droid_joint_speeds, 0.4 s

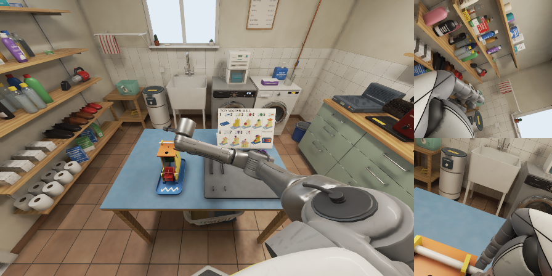R joints 42 30 -44 96 16 -81 88, 740 -146 1030, 15 28 -95, 87 -49 0, 0, tips 17 39 134, 17 61 136, 7 48 70, -11 46 62. L joints 36 135 -53 135 -55 -30 -81, 508 353 1468, 69 -71 16, -72 -64 26, 104, tips 9 10 133, 25 -112 135, 6 -113 135, -11 -113 131. Torso joints 872. Base. Head -26 41. Camera 131 -35 1579, 68 -33 -65, -43 -90 0

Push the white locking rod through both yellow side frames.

[0.01, -0.02, -0.01, -0.03, 0.00, 0.00, 0.00, 1.00, 0.000, 0.000, 0.000, 0.000, 0.000, 0.000, 0.000, 0.000, 0.000, 0.000, 0.000, 0.000, 0.00, 0.00, 0.00, 0.00, 0.00, 0.00, 0.00, 0.00, 0.000, 0.000, 0.000, 0.000, 0.000, 0.000, 0.000, 0.000, 0.000, 0.000, 0.000, 0.000, 0.000, 0.000, 0.000, 0.000, 0.00, 0.00]
